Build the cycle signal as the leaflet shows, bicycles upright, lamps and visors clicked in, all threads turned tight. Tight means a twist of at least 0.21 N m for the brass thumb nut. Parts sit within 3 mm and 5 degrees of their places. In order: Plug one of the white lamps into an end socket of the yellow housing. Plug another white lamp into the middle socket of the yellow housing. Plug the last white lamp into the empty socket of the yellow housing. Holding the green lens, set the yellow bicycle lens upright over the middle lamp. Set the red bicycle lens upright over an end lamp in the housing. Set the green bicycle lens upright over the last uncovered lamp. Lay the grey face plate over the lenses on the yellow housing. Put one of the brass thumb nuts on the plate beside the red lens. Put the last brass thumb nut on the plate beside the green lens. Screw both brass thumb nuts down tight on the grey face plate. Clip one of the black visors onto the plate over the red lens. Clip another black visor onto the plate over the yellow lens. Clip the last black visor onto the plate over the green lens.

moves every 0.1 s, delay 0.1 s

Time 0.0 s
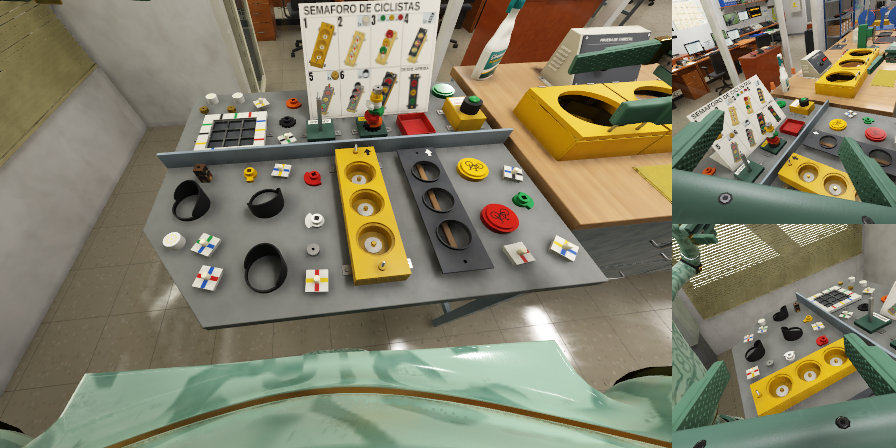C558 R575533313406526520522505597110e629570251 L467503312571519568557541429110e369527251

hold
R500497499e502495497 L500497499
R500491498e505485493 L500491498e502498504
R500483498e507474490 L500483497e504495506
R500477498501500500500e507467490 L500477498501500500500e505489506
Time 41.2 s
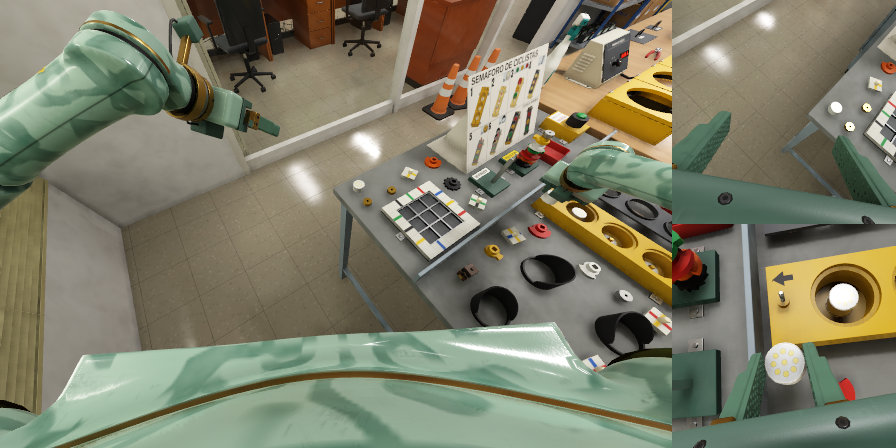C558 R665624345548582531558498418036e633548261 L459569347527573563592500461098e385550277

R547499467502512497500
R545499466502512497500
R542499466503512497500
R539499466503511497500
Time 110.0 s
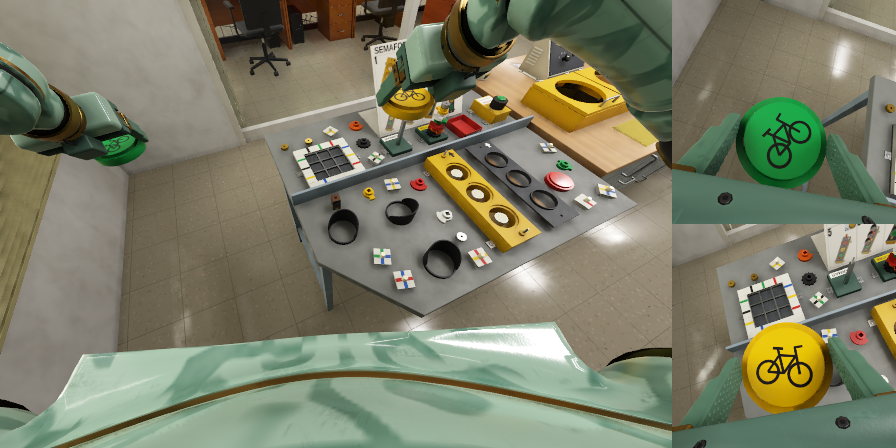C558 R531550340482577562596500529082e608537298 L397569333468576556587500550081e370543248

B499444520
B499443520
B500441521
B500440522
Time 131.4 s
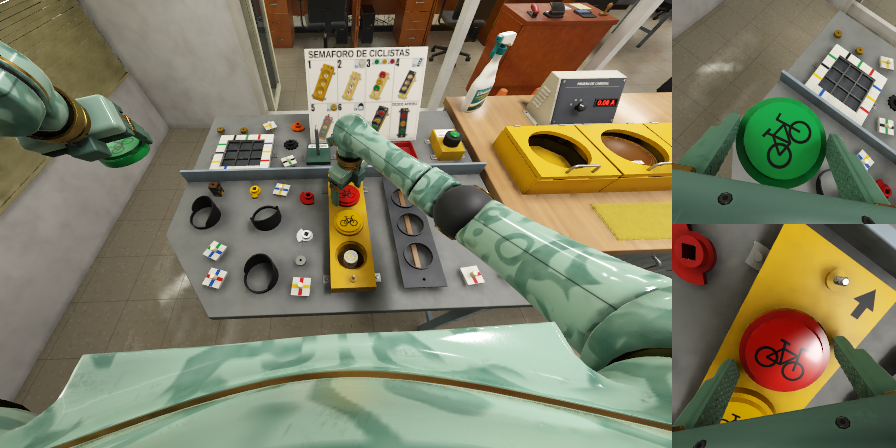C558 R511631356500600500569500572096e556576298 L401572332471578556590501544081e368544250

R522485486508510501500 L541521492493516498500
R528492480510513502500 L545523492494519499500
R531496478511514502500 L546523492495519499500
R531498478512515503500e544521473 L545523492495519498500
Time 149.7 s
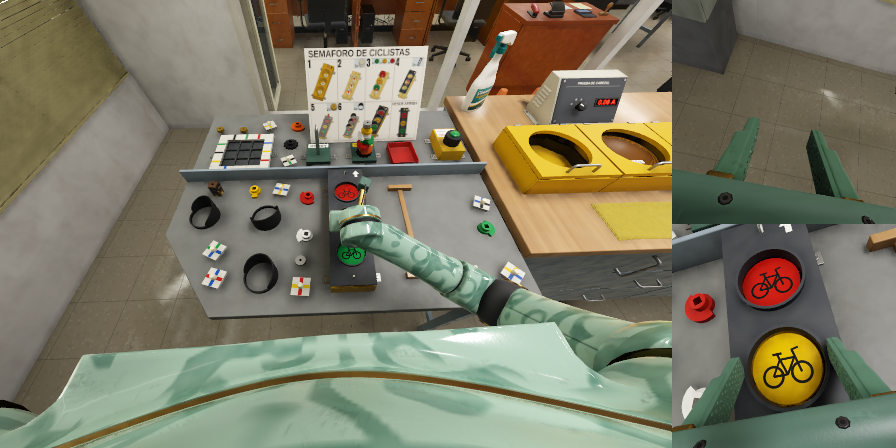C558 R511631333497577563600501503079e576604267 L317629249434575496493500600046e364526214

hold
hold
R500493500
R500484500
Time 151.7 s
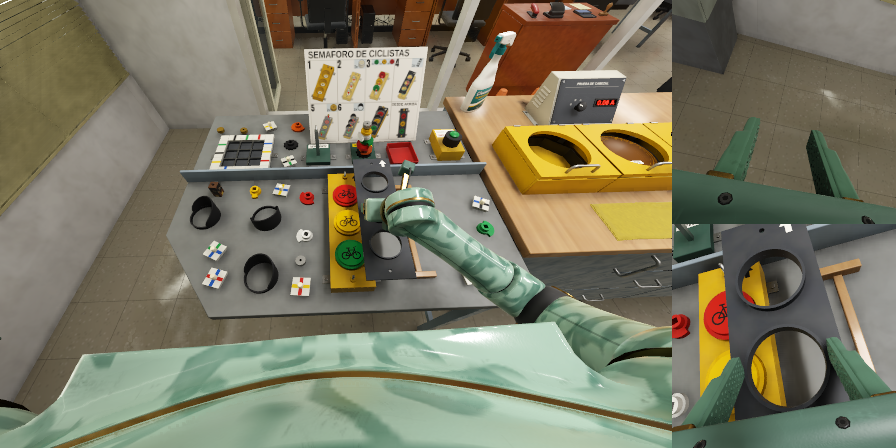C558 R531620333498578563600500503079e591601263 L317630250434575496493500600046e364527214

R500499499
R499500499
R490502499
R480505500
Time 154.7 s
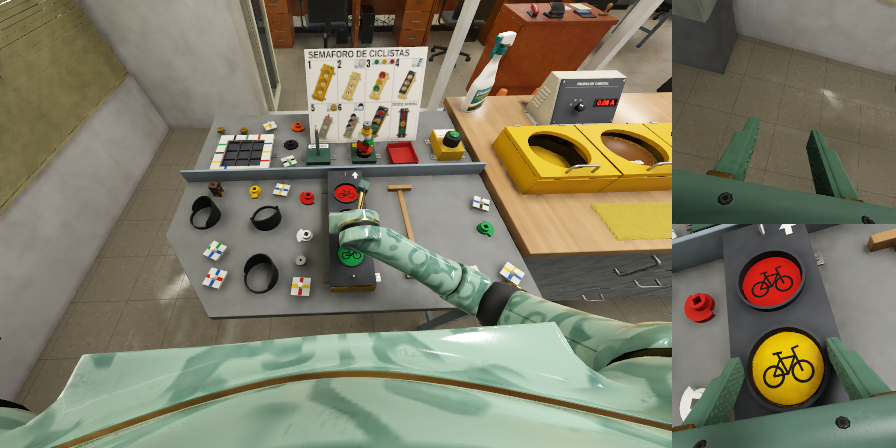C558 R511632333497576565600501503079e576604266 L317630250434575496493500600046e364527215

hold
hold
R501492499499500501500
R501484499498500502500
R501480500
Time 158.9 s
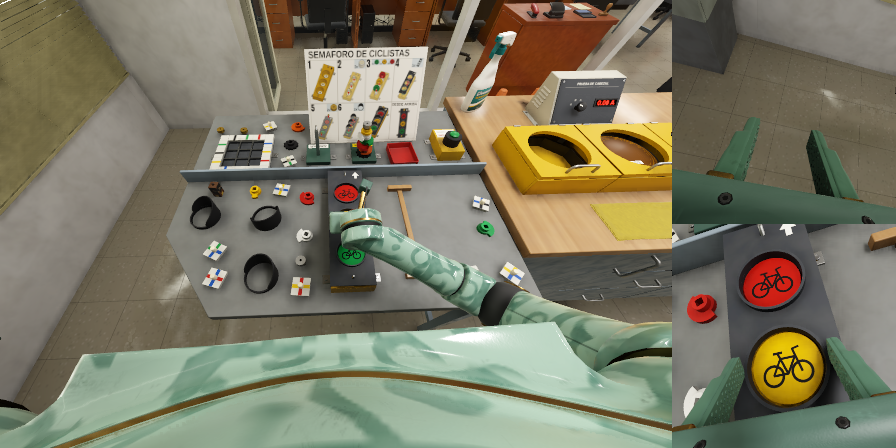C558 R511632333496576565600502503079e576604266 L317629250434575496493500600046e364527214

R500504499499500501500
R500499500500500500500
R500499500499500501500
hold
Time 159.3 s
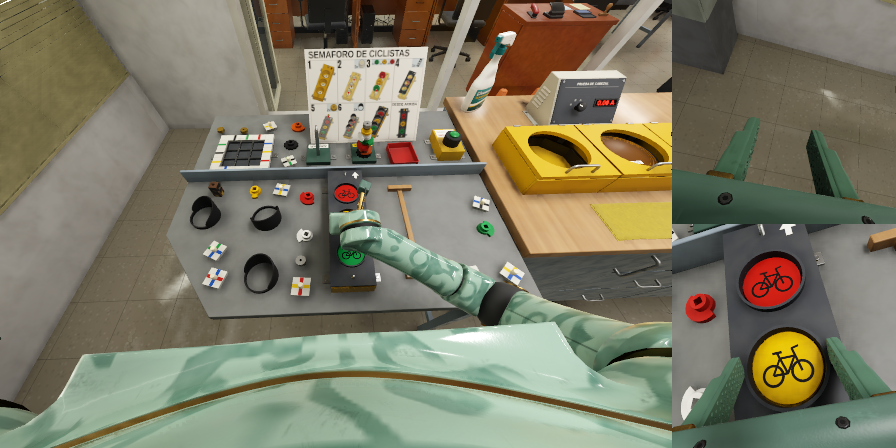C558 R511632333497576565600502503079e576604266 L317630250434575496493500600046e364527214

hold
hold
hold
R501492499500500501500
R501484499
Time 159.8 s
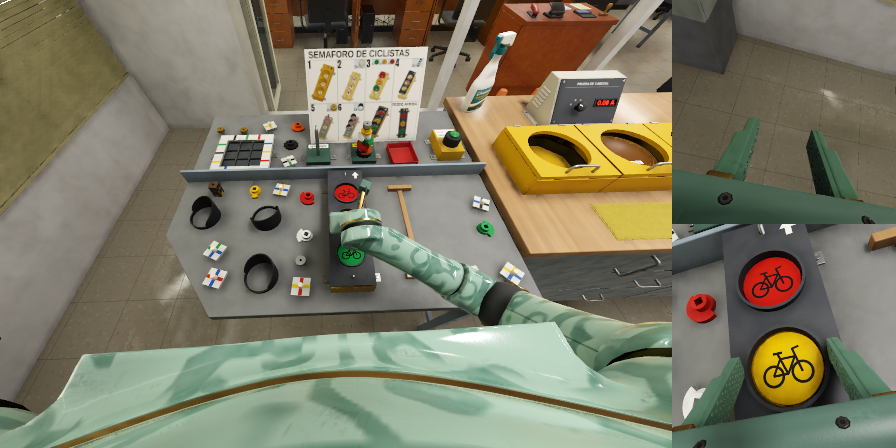C558 R511632333496576564600502503079e576604266 L317629250434575496493500600046e364527214

R501481499
R500482500
R500489500
hold
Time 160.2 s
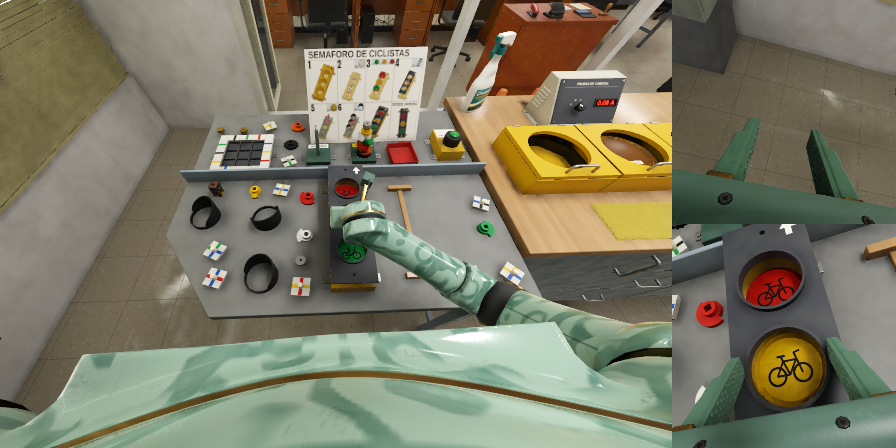C558 R511625333495576564600503503079e575604267 L317629250434575496493500600046e364527214

R500499500
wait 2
R500502500
R500504500
R501506499
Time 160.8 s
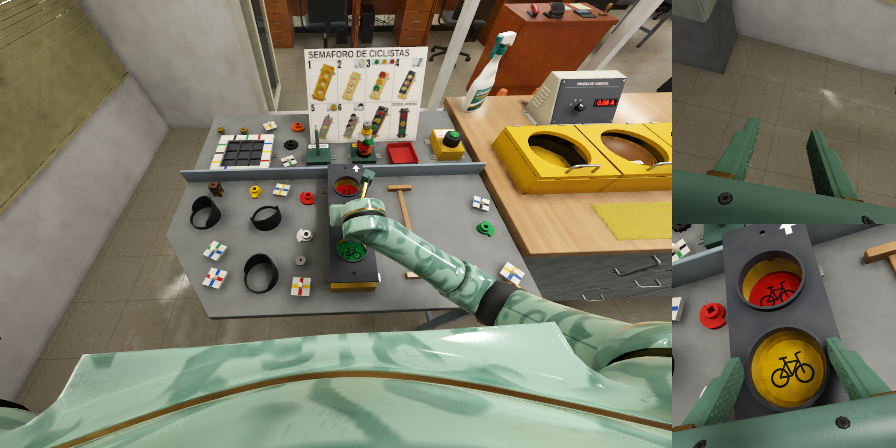C558 R511625333496576564600503503079e575604267 L317629250434575496493500600046e364527214

R500506499
R500508499
R500510500
R500511500499500500500
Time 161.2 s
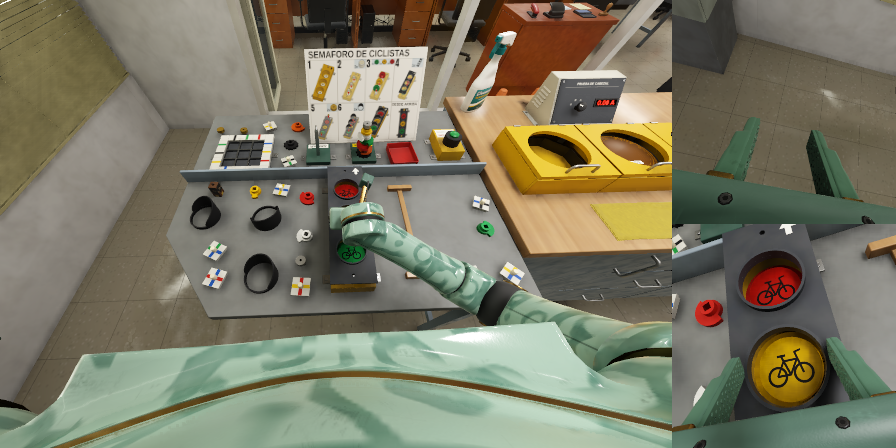C558 R511629333496576564600503503079e576604266 L317629250434575496493500600046e364527214

R500510499
R500506499
hold
hold
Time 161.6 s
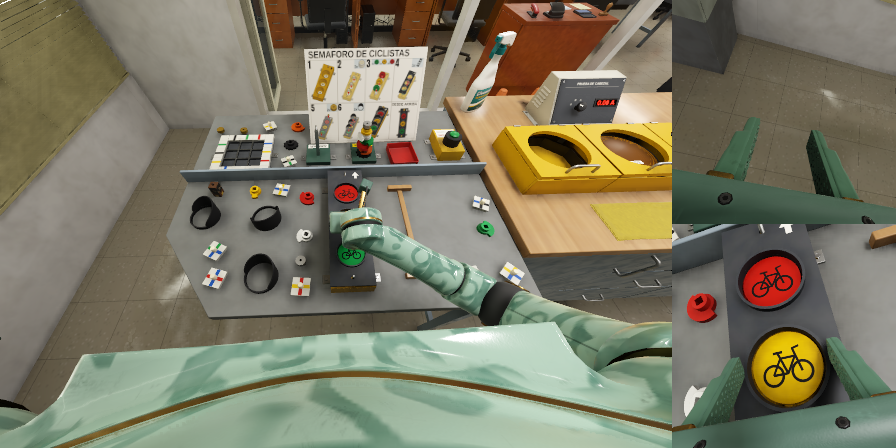C558 R511632333496577564600503503079e576604266 L317629250434575496493500600046e364527214

hold
R500501500500500501511
hold
R501501500
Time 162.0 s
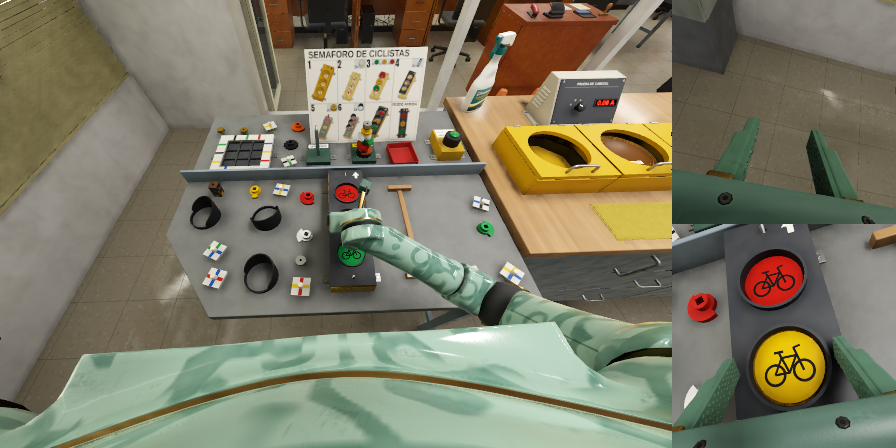C558 R511632333496577564600503503090e577604266 L317630250434575496493500600046e364527215

hold
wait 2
Re504496506
R500501499e511487519
Re515479529
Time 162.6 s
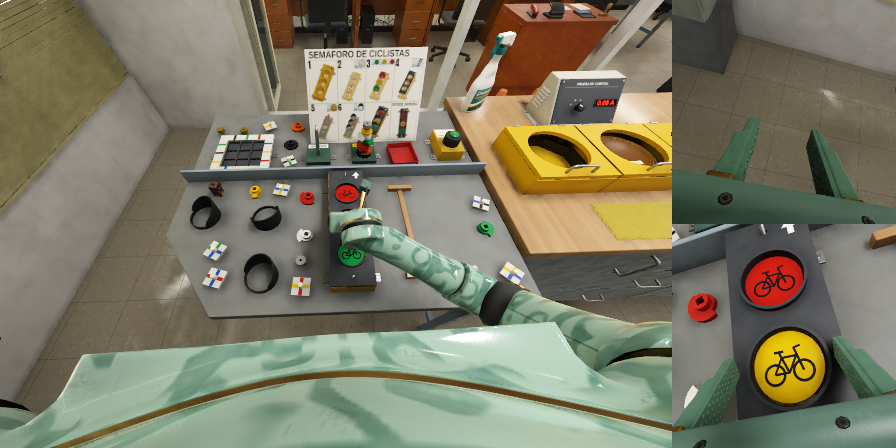C558 R511632333496577564600503503090e579602270 L317630250434575496493500600046e364527215

R500502499e515474532
R500502499499500500500e512472532
Re510471532
R500502499e507469530
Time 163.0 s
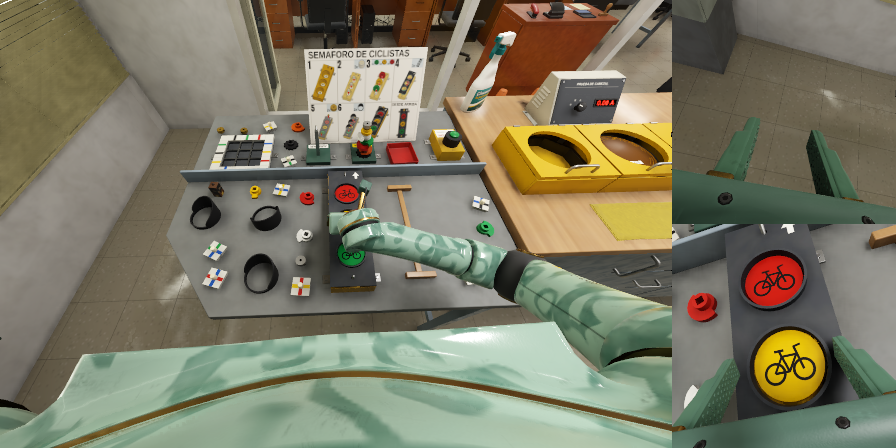C558 R511632333496576564600502503090e583591283 L317630250434575496493500600046e364527215

Re504468529
Re502467527
R501492499e502475519
R502479499e504483511
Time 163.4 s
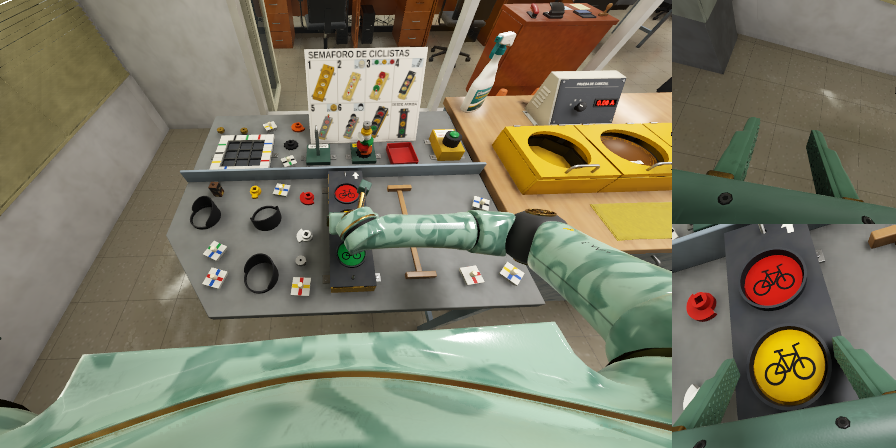C558 R511632333497576564600502503090e585579293 L317630250434575496493500600046e364527215

R506466502499501500500
R511459504499503500500
R516454506500504500500
R519451508500505500500
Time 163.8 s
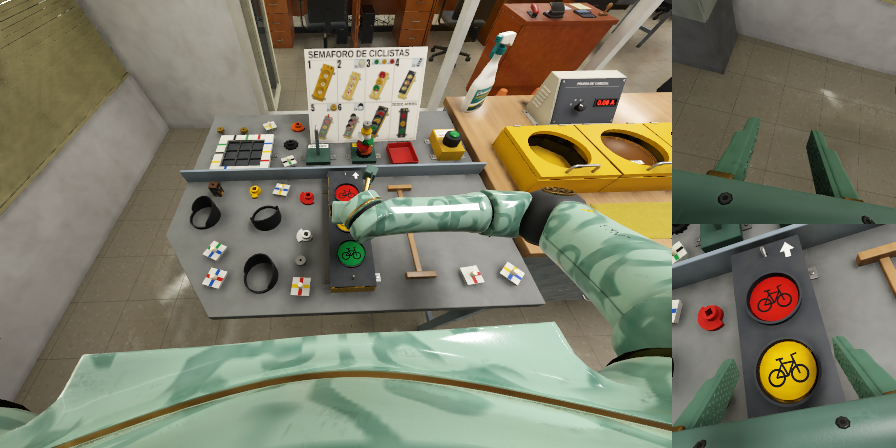C558 R514617334498577564600503500090e588572296 L317629250434575496493500600046e364527214

R521450509500505500500
R521449508500506499500
R521449508500506499500
R521449508500506500500e512460508
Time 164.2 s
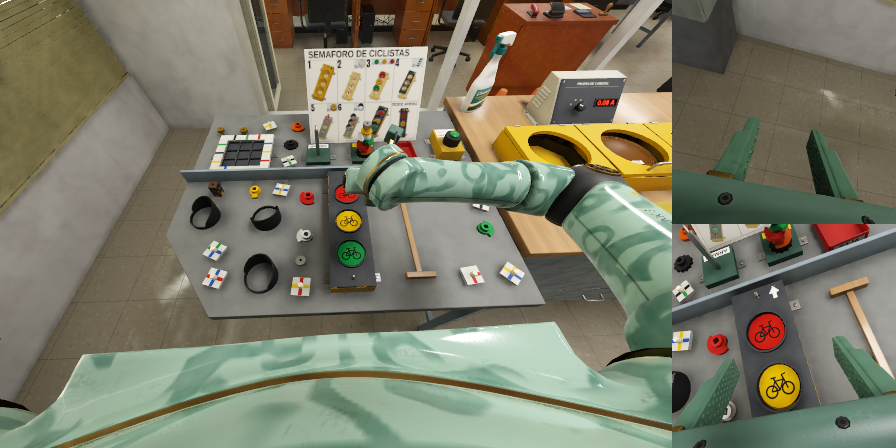C558 R523596337503577564600503492090e593560299 L317629250434575496493500600046e364527214

R520452508500505500500
R519454507500505499500
R516462506500504499500
R511472504500503500500
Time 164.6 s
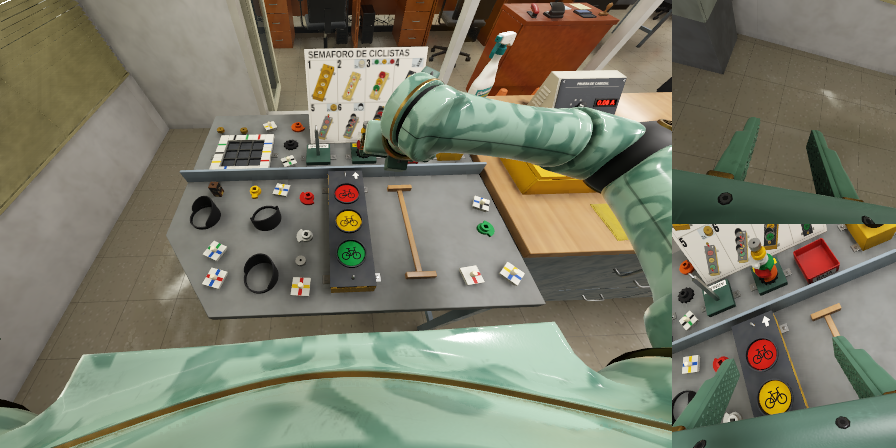C558 R531576340507577563599503485090e598545301 L317629250434575496493500600046e364527214

R506485502500502500500
hold
hold
hold
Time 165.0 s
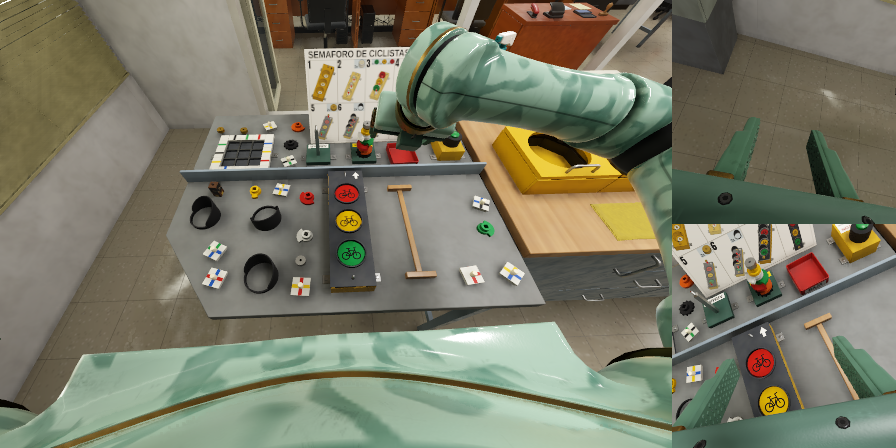C558 R533570341509577563598503483090e599542301 L317629250434575496493500600046e364527214

hold
B499502496
B498507488
B497513477
B496519468
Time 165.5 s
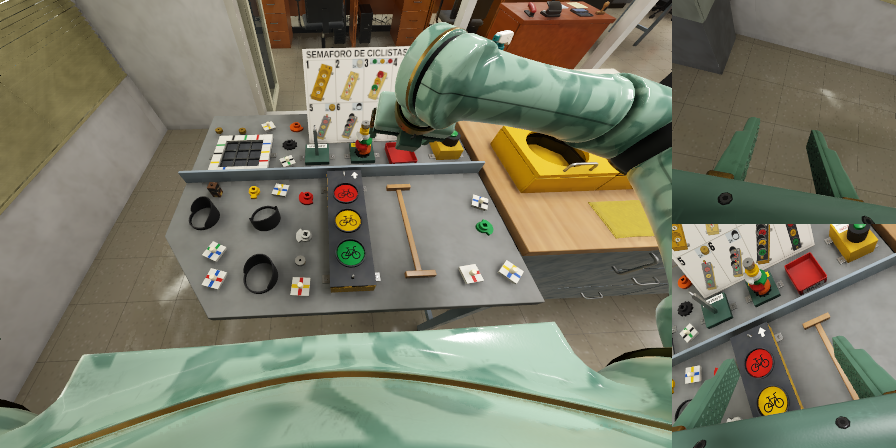C558 R533571341509577563598503483090e598542299 L317629250434575496493500600046e362527216

B495525459
B494530451
B494533444
B493537438
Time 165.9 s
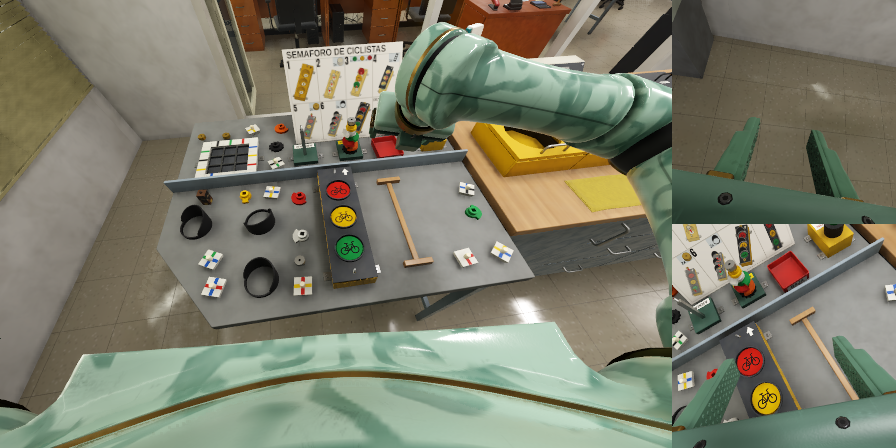C558 R533571341509577563598503483090e599542298 L317629250434575496493500600046e362527217

B493540433
B493542429
B493544427
B492545426
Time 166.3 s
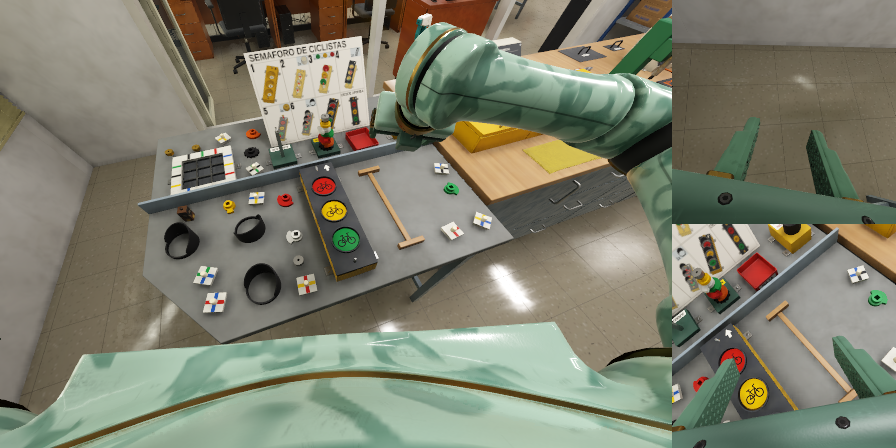C558 R533570341509577563598503483090e599542298 L317629250434575496493500600046e361527218

B492544426
B492543427
B493542430
B493539434
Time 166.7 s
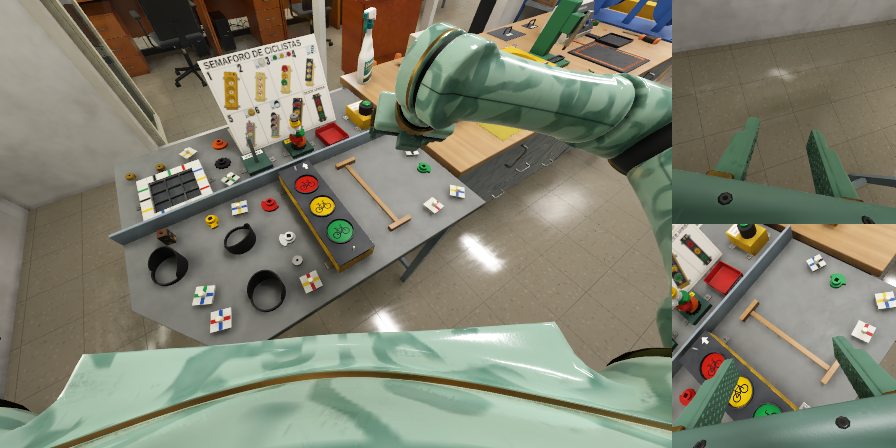C558 R533570341509577563598503483090e599542298 L317629250434575496493500600046e361527217

B494536440
B494532446
B494527454
B495522462
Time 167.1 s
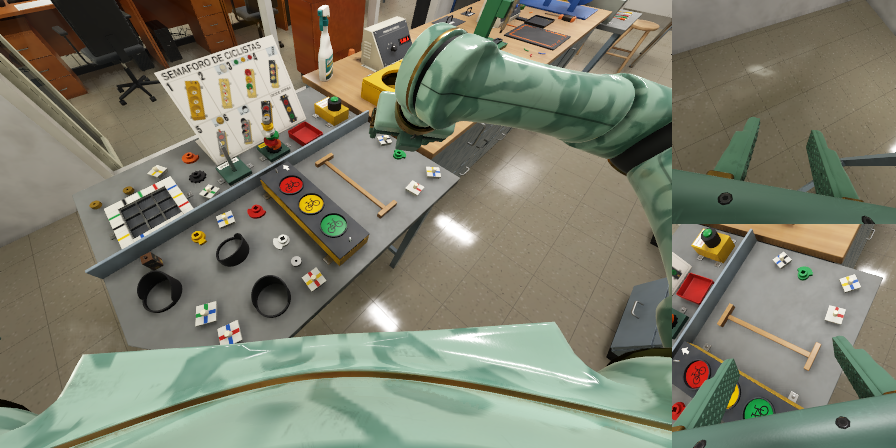C558 R533570341509577563598503483090e599542299 L317630250434575496493500600046e363527216

B496517471
B498512481
B499506491
B499504493
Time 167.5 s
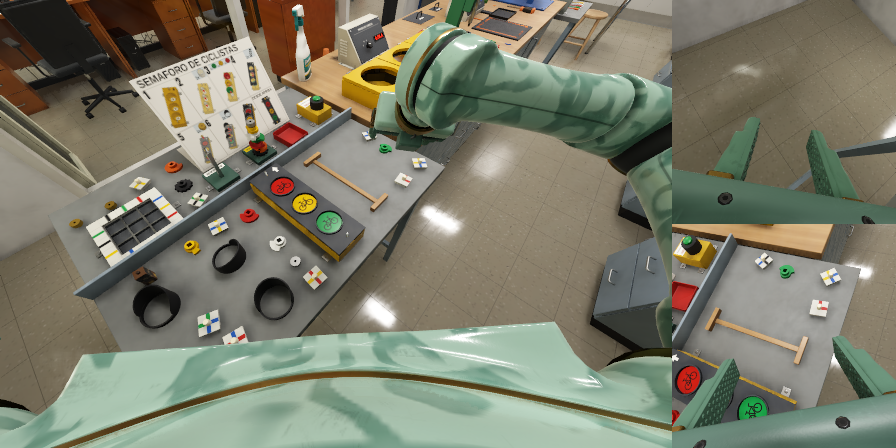C558 R533570341509577563598503483090e599542301 L317630250434575496493500600046e364527215

B497507486
B495515473
B492522461
B490528450
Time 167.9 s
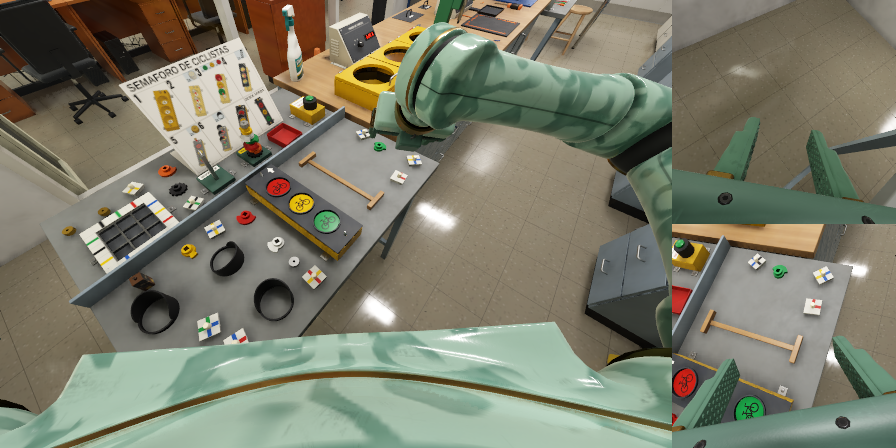C558 R533571341509577563598503483090e598542298 L317629249434575496493500600046e362527216

B489533442
B489537436
B489538432
B488539431
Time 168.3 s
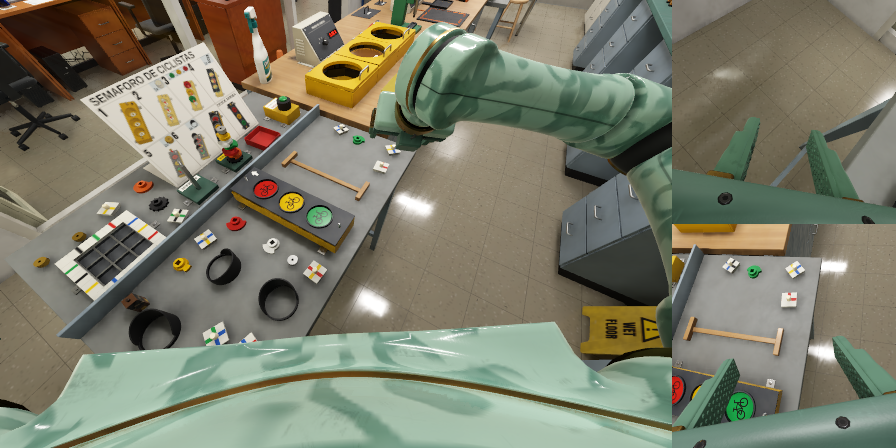C558 R533570341509577563598503483090e599542298 L317629250434575496493500600046e361527217

B488538433
B489535437
B490531444
B491526454
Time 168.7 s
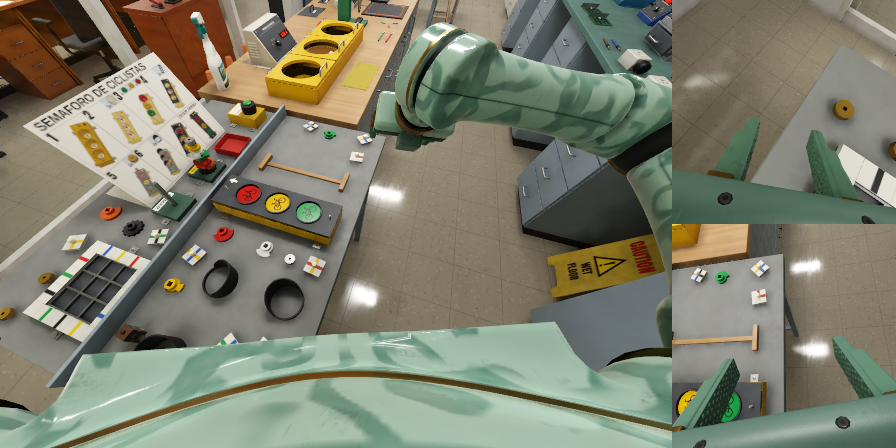C558 R533570341509577563598503483090e599542299 L317630250434575496493500600046e362527217

B493520464
B496513476
hold
hold
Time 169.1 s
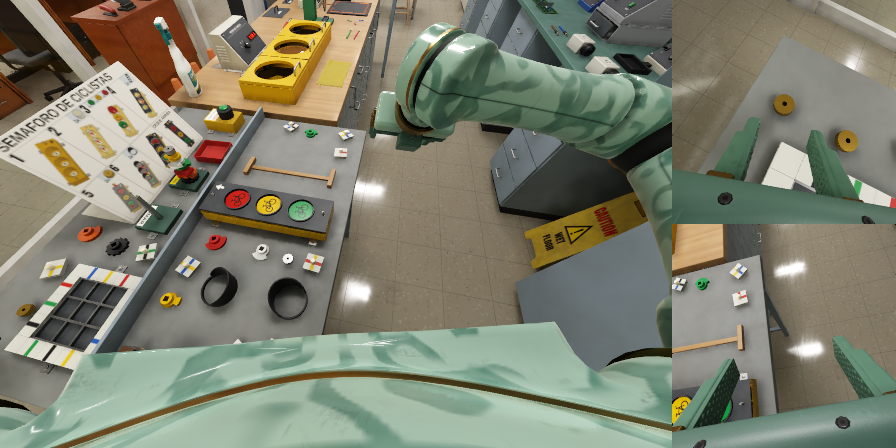C558 R533570341509577563598503483090e599542301 L317630250434575496493500600046e364527215

hold
hold
hold
hold
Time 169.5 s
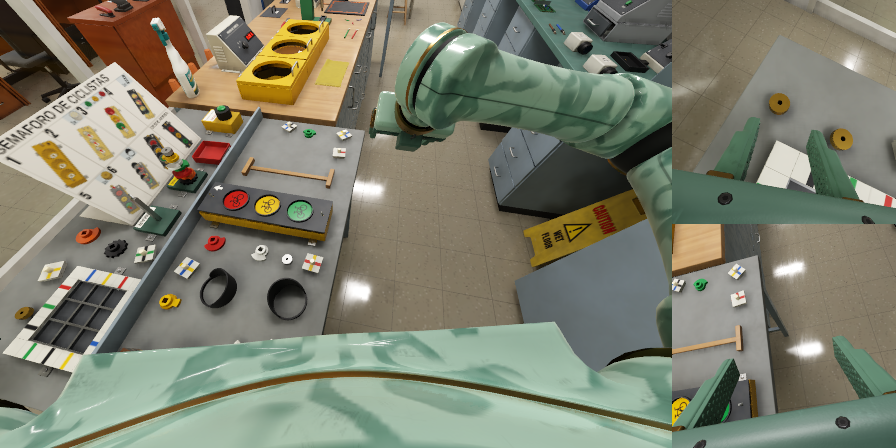C558 R533570341509577563598503483090e599542301 L317629250434575496493500600046e364527214

hold
hold
L492507498
L483514496
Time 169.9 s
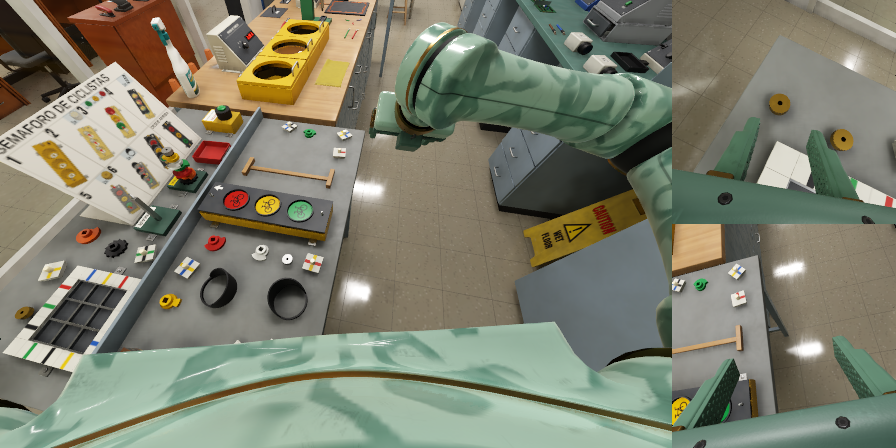C558 R533571341509577563598503483090e599542301 L317630250434575496493500600046e363528215

L480518496
L481517497
L483516498
L486515498
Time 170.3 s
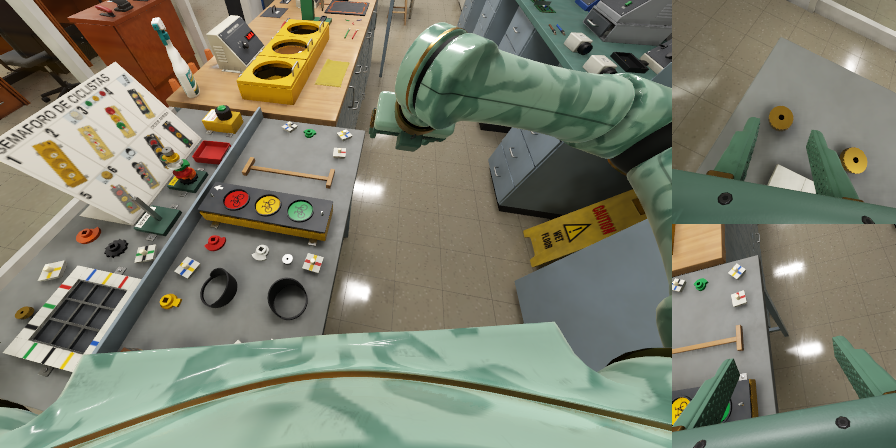C558 R533570341509577563598503483090e599542301 L308637248434575496493500600046e363534218

L487514498
L489512499
L494507499
L498502500
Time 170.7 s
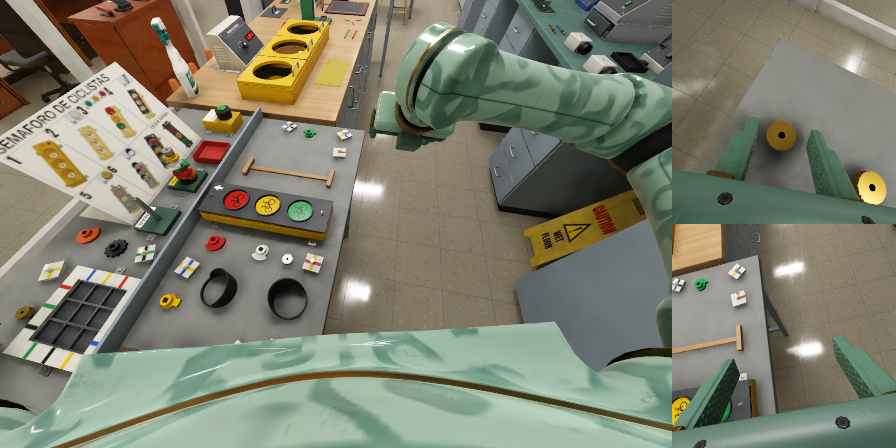C558 R533570341509577563598503483090e599542301 L303643247434575496493500600046e363539221

hold
hold
L500499500500500500460
L500499500500500500460
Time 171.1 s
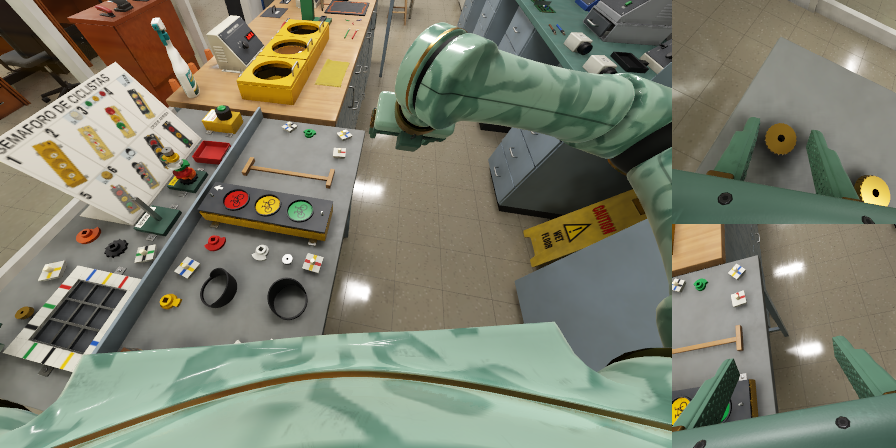C558 R533571341509577563598503483090e599542301 L303643248434575496493500600035e363540221

L500499500500500500465
hold
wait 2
L503489502500501500500
L508478506500503499500
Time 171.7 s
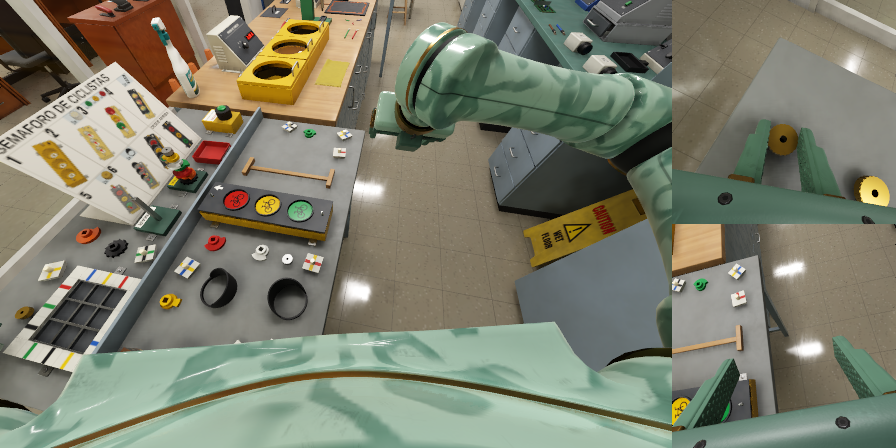C558 R533570341509577563598503483090e599542301 L303643248434575496494500600027e363538220

L519475516499507497500
L530478527498510496500
L535479533498513496500
L537479535499514495500
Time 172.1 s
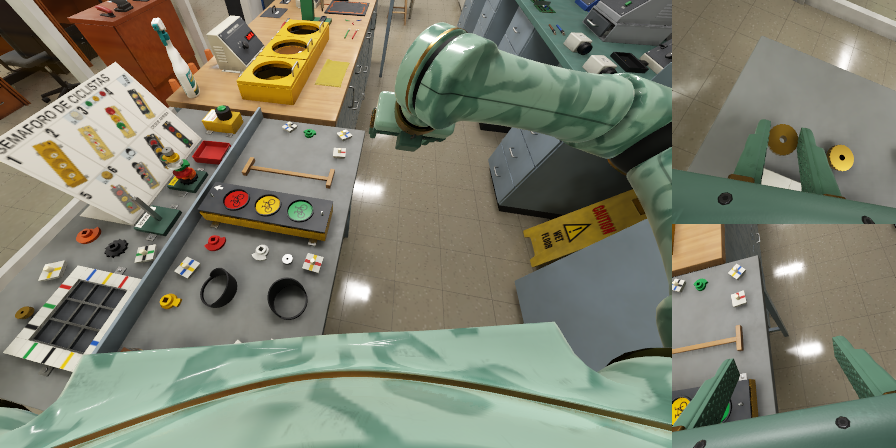C558 R533570341509577563598503483090e599542301 L312633256437578502505502600027e363530217

L538481536499514495500
L539482536499514496500
L540485537500515496500
L539487538500515497500
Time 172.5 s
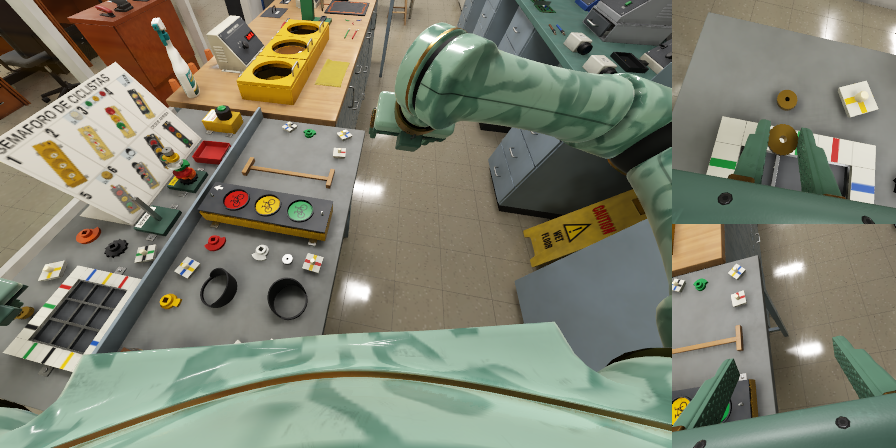C558 R533571341509577563598503483090e599542301 L328625271444582513526503597027e364526216

L540490538500515497500
L541492538500515498500
L541495538501515498500
L540497538501514498500
